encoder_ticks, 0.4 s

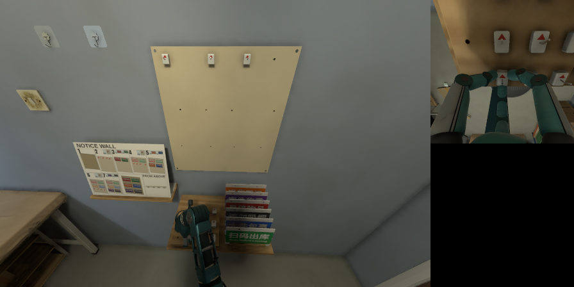R joints -103 19 103 25 -89 146, -60 418 18, 0 0 -100, 80 -59 0, 21, tips 0 -18 152, 16 10 152, -17 10 151. Torso joints 594. Base. Head 86 33. Camera 36 89 734, 6 84 -54, 100 -7 0
881,2264,3217,2331,1030,3709,21,0,-18,152,16,10,152,-17,10,151,594,0,0,2048,3026,2424

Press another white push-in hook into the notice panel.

883,2294,3257,2332,970,3734,6,0,6,138,-13,-8,131,12,-7,131,594,0,0,2048,3026,2424
